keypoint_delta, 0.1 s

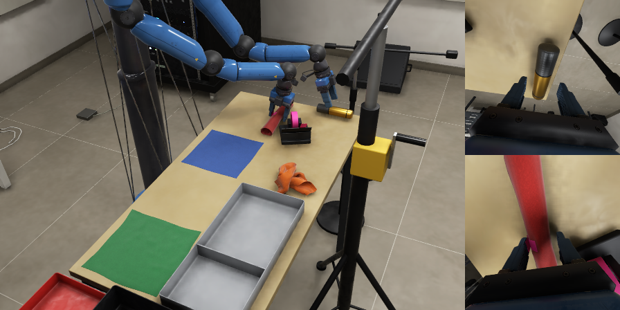R 134 1133 1766, -16 98 8, 87 18 -45, 56. L 368 1096 1805, 30 94 -15, 47 -1 88, 62. Base. Camera 1165, -4 60 80, 100 6 0

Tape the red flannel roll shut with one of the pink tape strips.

R500506500499498501499499501 L500500500
